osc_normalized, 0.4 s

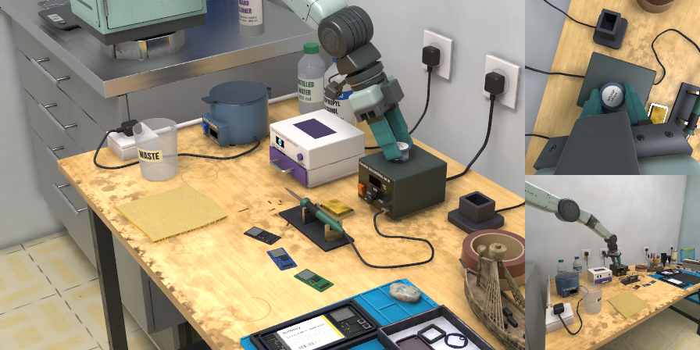R 738 168 108, 42 22 -88, 47 -88 0, 40. Camera 1819 -719 794, -77 43 -47, 51 86 -4

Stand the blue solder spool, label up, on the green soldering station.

[0.002, -0.002, 0.001, 0.003, -0.003, 0.000, -0.23]
